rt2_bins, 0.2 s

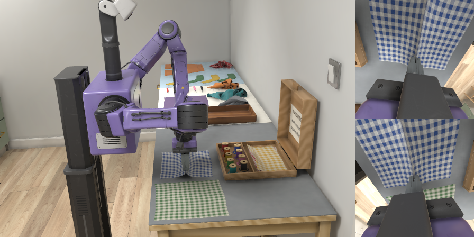R 307 -45 35, 1 0 -100, 100 -1 1, 2. L 308 145 36, 0 0 -100, -100 1 0, 2. Base. Camera 309 -1480 762, -2 94 -34, 100 0 -5

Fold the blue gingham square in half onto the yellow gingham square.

0 130 128 147 128 128 128 247 131 128 147 129 130 130 247 128 128 128
